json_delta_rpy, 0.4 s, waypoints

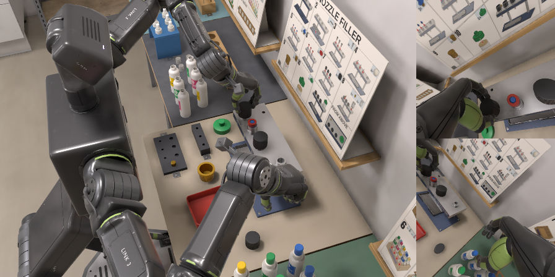R 391 -296 316, -1 0 -100, 94 34 -1, 45, tips 15 17 124, 24 77 125, 7 77 125, -10 40 66, -21 39 60. L 452 110 217, -2 -1 -100, -96 -27 2, 33, tips 16 -22 124, 24 -69 125, 6 -70 125, -10 -40 59, -21 -39 53. Base. Camera 126 -814 1151, 15 66 -74, 96 -27 -5

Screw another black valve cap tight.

{"right": {"position": {"x": 0.5, "y": -0.4, "z": -0.4}, "rotation": {"roll": -0.1, "pitch": 0.0, "yaw": -0.2}, "grip": 0.48, "thumb": {"thumb_x": 0.2, "thumb_y": 0.0, "thumb_z": 0.0}, "index": {"index_x": 0.0, "index_y": 0.1, "index_z": 0.0}, "middle": {"middle_x": 0.1, "middle_y": 0.4, "middle_z": 0.0}, "ring": {"ring_x": 0.0, "ring_y": 0.1, "ring_z": -0.1}, "little": {"little_x": 0.2, "little_y": 0.0, "little_z": 0.0}}, "left": {"position": {"x": 0.5, "y": -1.3, "z": 0.0}, "rotation": {"roll": -0.5, "pitch": -0.3, "yaw": -45.8}, "grip": 0.19, "thumb": {"thumb_x": 1.9, "thumb_y": -35.9, "thumb_z": -13.0}, "index": {"index_x": -2.0, "index_y": 18.0, "index_z": -5.0}, "middle": {"middle_x": -0.6, "middle_y": 16.6, "middle_z": -6.6}, "ring": {"ring_x": -0.1, "ring_y": -0.6, "ring_z": -1.1}, "little": {"little_x": 0.1, "little_y": -0.9, "little_z": -1.7}}, "base": {"forward": 0.4, "left": 0.6, "turn_left": 0.0}}
